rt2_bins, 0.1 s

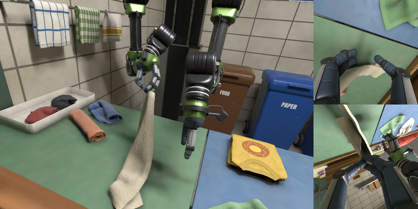R 468 40 1055, 70 37 -62, -18 92 35, 0, tips 0 -7 145, 12 4 147, -12 0 146. L 586 224 950, 0 0 -100, 98 20 0, 39, tips 0 29 145, 12 -28 147, -12 -28 147. Base. Camera 1011 264 1273, -86 -29 -43, -36 93 8

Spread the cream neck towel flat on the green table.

0 117 124 117 127 129 129 255 128 128 128 128 128 128 128 128 128 128 128 128 128 128 128 175 128 128 128 128 128 128 128 128 128 128 128 128
